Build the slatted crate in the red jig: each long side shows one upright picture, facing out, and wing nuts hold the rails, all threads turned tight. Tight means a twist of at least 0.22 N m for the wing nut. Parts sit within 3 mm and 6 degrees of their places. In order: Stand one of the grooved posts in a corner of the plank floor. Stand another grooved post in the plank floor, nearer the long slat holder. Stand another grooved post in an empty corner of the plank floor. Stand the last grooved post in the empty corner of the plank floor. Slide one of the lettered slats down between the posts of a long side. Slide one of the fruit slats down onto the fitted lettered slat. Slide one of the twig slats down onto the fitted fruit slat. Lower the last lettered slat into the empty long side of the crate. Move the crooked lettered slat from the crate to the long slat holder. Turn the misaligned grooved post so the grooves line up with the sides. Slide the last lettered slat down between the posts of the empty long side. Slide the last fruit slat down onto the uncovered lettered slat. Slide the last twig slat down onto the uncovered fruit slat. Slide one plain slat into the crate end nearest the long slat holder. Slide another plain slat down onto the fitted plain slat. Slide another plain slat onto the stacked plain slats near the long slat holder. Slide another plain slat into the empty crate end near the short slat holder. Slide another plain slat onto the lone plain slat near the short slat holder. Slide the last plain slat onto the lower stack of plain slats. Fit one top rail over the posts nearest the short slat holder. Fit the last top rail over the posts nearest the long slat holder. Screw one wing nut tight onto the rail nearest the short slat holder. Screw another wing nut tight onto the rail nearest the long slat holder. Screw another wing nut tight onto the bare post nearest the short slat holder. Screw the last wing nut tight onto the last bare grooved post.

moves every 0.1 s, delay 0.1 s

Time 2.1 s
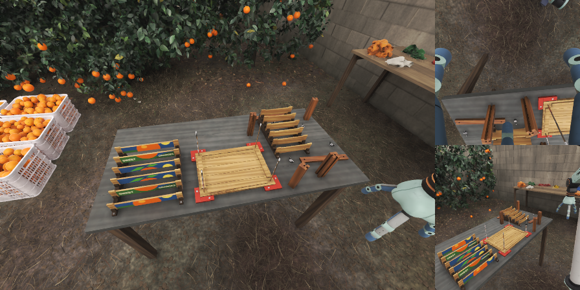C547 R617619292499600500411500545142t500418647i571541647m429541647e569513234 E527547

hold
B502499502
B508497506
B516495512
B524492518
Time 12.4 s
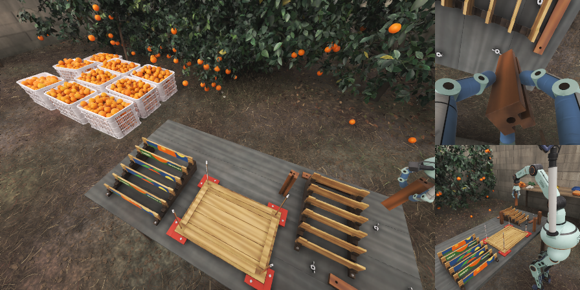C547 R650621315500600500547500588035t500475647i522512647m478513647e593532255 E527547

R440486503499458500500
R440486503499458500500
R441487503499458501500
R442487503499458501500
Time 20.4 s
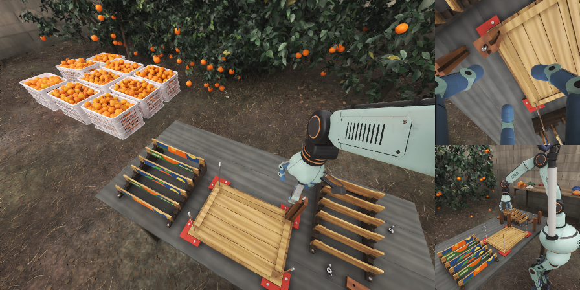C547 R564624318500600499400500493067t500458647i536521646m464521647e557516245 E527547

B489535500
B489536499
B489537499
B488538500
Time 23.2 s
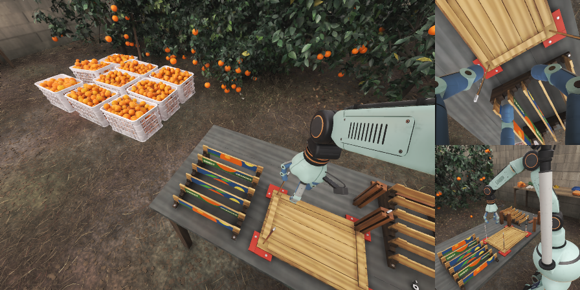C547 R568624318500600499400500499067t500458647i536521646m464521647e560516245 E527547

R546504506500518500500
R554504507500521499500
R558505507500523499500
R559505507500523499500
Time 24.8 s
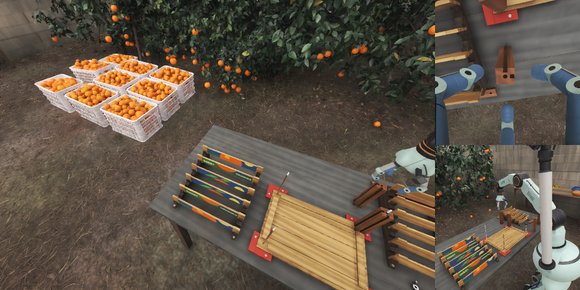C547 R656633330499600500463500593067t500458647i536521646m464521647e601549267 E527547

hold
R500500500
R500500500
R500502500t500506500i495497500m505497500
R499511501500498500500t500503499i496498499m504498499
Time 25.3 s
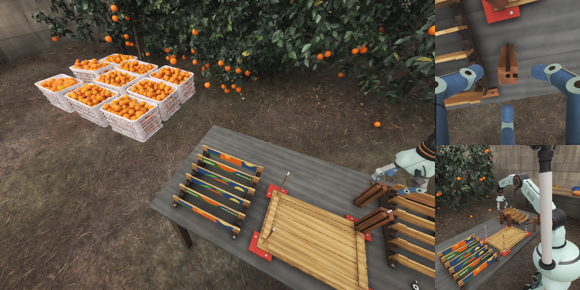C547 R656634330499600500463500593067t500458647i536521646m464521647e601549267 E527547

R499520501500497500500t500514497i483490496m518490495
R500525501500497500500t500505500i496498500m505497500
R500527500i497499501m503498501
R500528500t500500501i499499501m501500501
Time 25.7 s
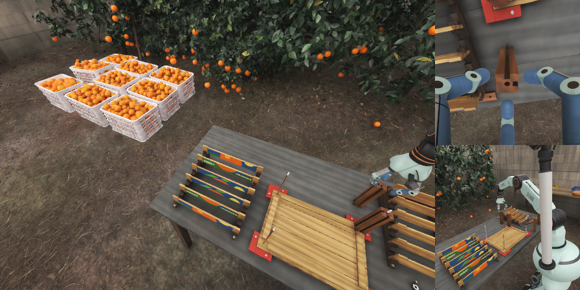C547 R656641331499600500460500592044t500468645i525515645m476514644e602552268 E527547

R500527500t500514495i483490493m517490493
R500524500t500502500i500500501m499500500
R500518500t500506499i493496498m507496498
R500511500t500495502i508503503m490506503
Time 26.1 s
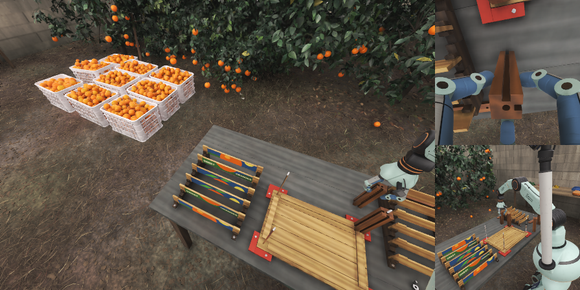C547 R656652331499600500460500592032t500473644i520513644m482511643e604556270 E527547

R500503500t500496502m494504502
Rt500495502i507503502m493504502
R500500500t500498501i503502501
Rt500501500i500501500m499500500
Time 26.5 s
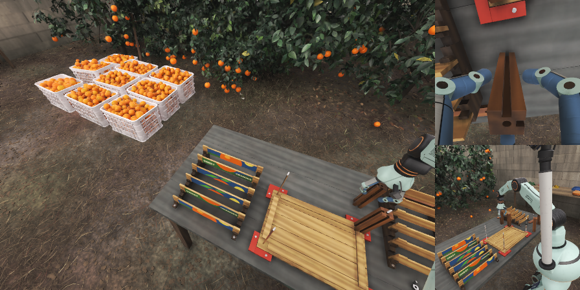C547 R656655331499600500460500592047t500468647i528516647m473515646e604557271 E527547

Rt500506499i495498499m504498500
Ri495497499
Rt500506500i496497500m504498500
Rt500505500i497498500m504498500
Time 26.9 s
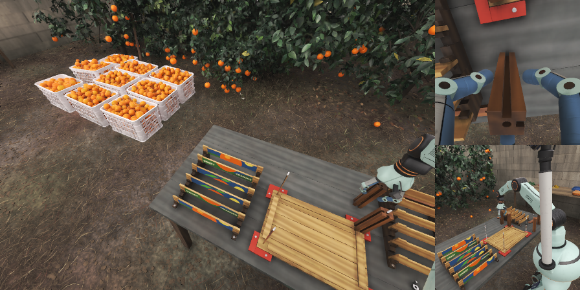C547 R656655331499600500460500592039t500473646i524514646m476514646e604557271 E527547

Rt500499500i497498500m504498500
Rt500499500i501500500m504498500
Ri501500500m501499500
Rt500506499i496497499m503498499
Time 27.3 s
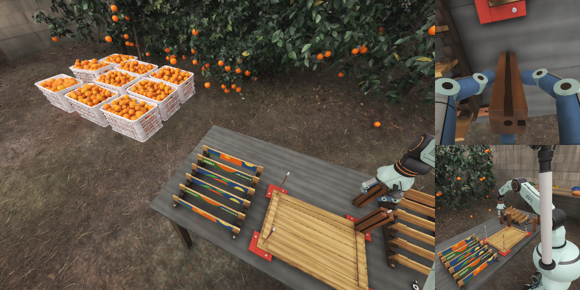C547 R656655331499600500460500592036t500473647i524514647m479512647e604557271 E527547

Ri495497498m503498498
hold
hold
R493490501500496500500
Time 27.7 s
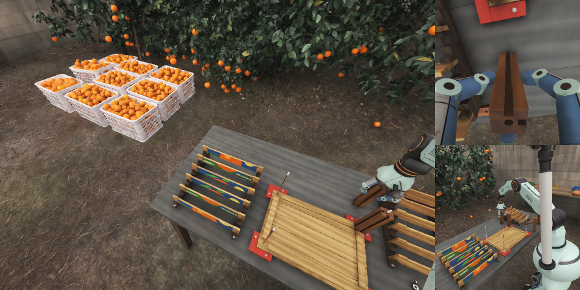C547 R656655331499600500460500592034t500475647i523514646m480512646e604557271 E527547

R484479502500491500500
R470472503500483500500
R457469504499476500500
R449467506499471500500
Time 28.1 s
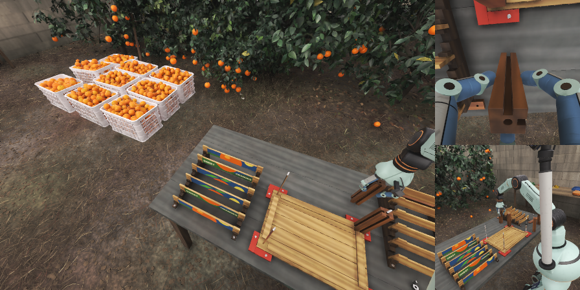C547 R647646331500600500444500583034t500475647i523514646m480512646e596547269 E527547

R446467506500470500500t500504498m503498499
R446467506500470501500i495496498m504498499
R447467506500470501500
R447466507499470501500
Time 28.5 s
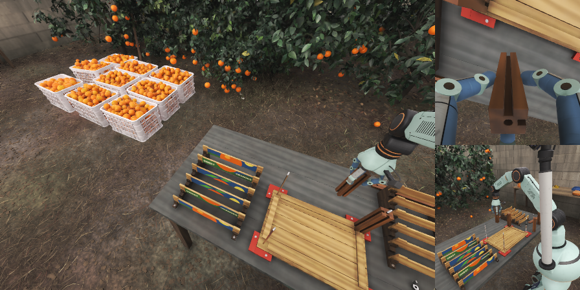C547 R624632334500600500413500550033t500476647i523514646m480512646e582534264 E527547

R447466506499470500500
R447467506500470500500
R448467506500470501500
R448467506499471501500
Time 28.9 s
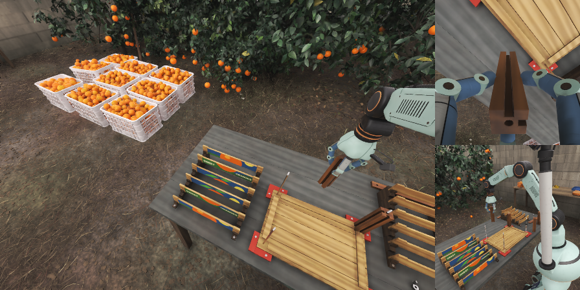C547 R601617336500600500400501506033t500476646i523514646m480512646e571526259 E527547

R448467506500471501500
R449469506500472501500
R453472505500473501500
R467487504500478501500
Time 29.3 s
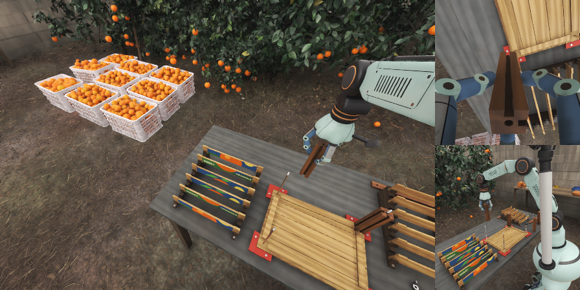C547 R578603339500600499407500464033t500476646i523514646m480512646e563522255 E527547

R481503503500483501500
R492512501500490500500
R498513500
R500508500500500501500
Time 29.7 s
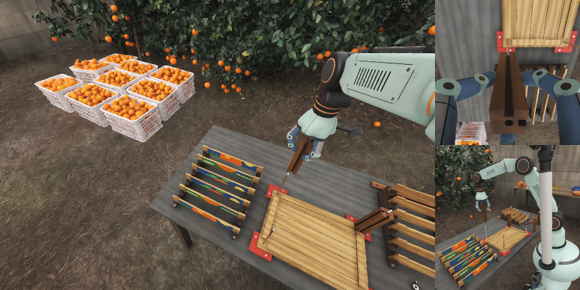C547 R571604339500600500417500444033t500476646i523514646m480512646e561522256 E527547

hold
hold
hold
R499501501
R498502502
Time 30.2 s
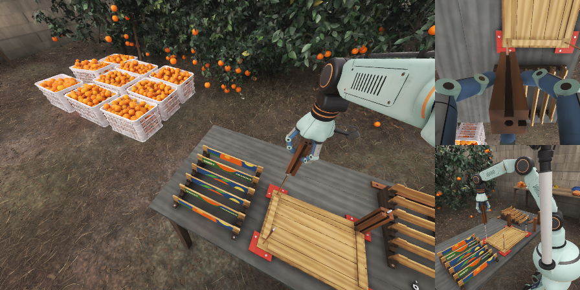C547 R571606340499600500417499445033t500476646i523514646m480512646e561522256 E527547

hold
R500501500
R500503500
R500506500
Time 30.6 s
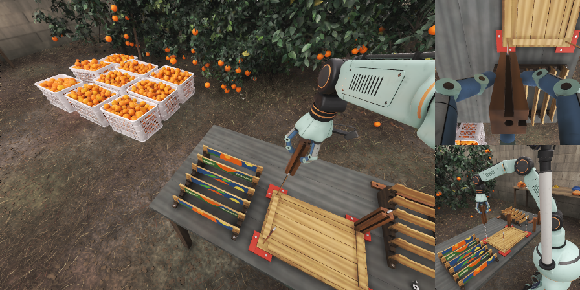C547 R570607340499600500417499445033t500476646i523514646m480512646e561522257 E527547

R500507500
R500506500
R500504500
hold
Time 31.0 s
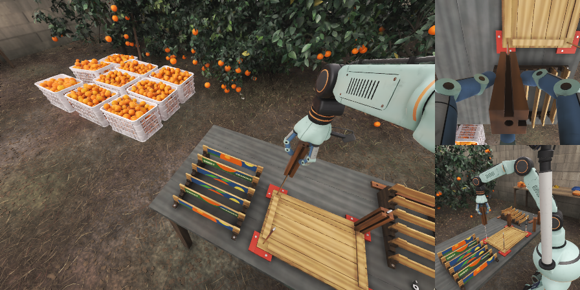C547 R570610340499600499417499445033t500476646i523514646m480512646e561523257 E527547

Rm504499499
hold
R500501500
R500512500
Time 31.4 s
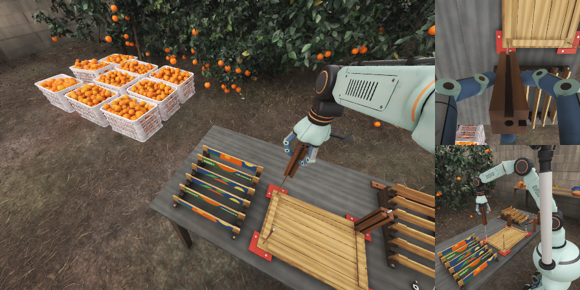C547 R570610340499600500417499445033t500476646i523514646m480512646e561523257 E527547

R500526500
R500536500
R500541500
R501542500
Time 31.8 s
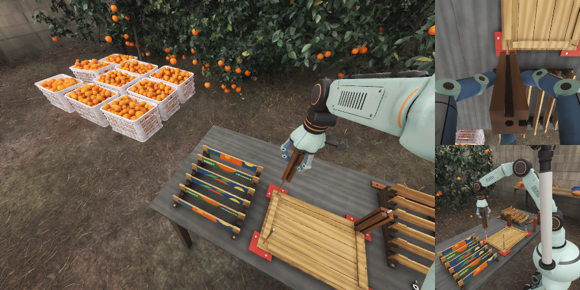C547 R570620340499600499417499445033t500476646i523514646m481512646e562525260 E527547

R501544500
R500543500
R500540500
R500532500
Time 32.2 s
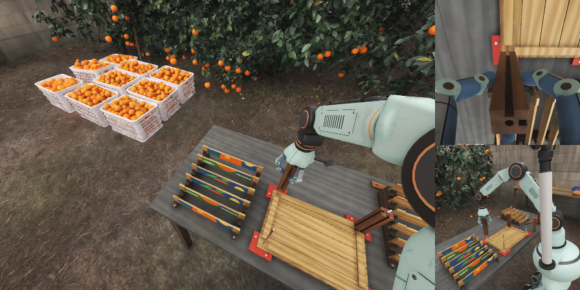C547 R570641340499600499417499445033t500476646i523514646m481512646e563532269 E527547

R500524500
R500517499
R500513500
R500507500
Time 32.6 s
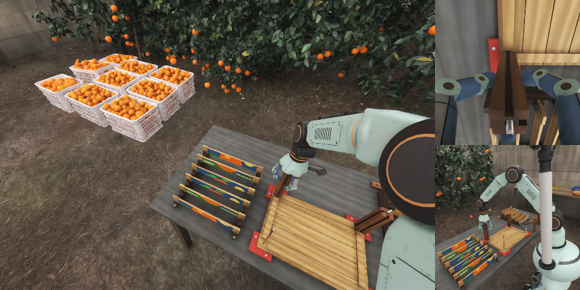C547 R570651340499600499417499445033t500476646i523514646m481512646e564535272 E527547

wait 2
Rt500502499i498498499m502499499
Rt500501500i499500500m501500500
Rt500498500i502501500m498501500
Rt500496500i504502500m496502500
Rt500495500i504502500m496502500
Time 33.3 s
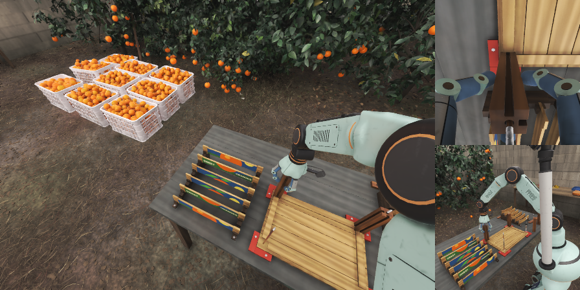C547 R570652340499600500417499445035t500475647i523515646m480513646e564535272 E527547

Rm497502500
Ri501500500m496502500
Rt500499500m497501500
hold
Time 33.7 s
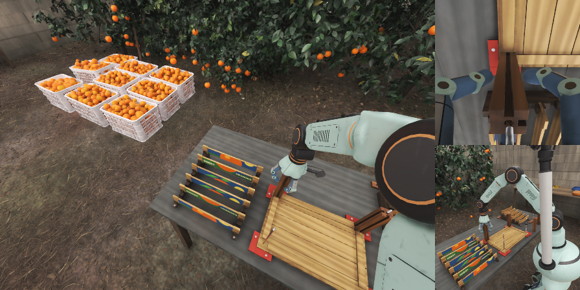C547 R570652340499600499417499445044t500470647i527516646m475515646e564535272 E527547

hold
E498500
E482502
E453505
E418509
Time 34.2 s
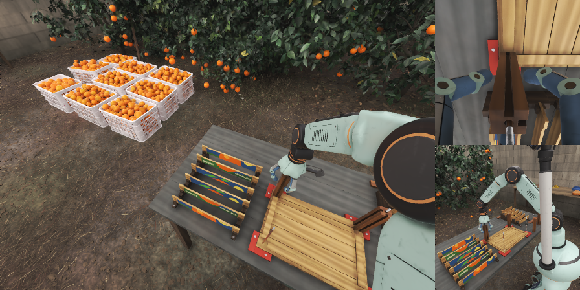C547 R568652341499600499418499443045t500470647i527516646m474515646e563535273 E526547

E390512
E376514
E379514
E400511
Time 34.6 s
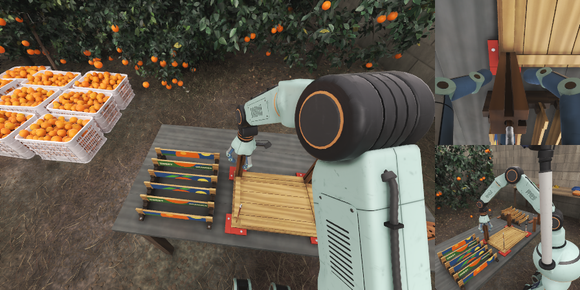C549 R519651358499600499447499415045t500470647i527516646m474515646e541534294 E502550

E435507
hold
hold
hold
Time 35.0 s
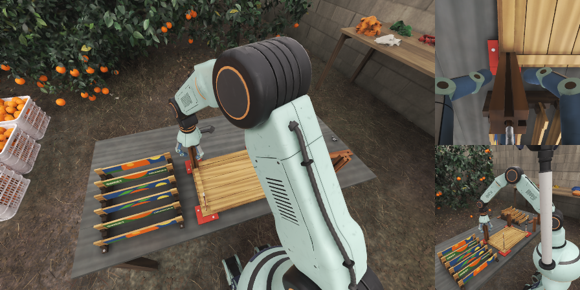C552 R474650356500600499480499402045t500470647i527516646m474515646e516533303 E482552

hold
hold
hold
R500488500t500496500i503501500m496502500
R500474500t500488500i509505500m490505500
